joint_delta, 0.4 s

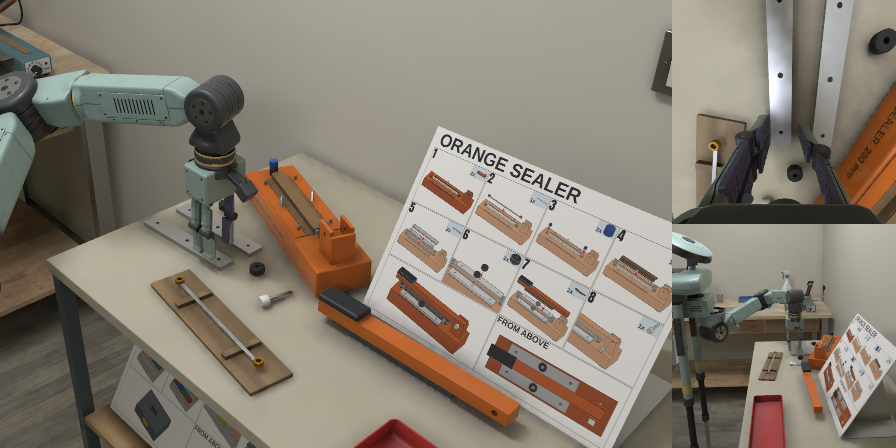R joints -48 105 71 115 69 102 18, 624 -77 882, 0 5 -100, 100 2 0, 38. Torso joints 531. Base. Camera -86 -970 1630, 63 56 -53, 68 -73 3

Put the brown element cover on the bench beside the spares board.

R603523497314513546681493 B500500500
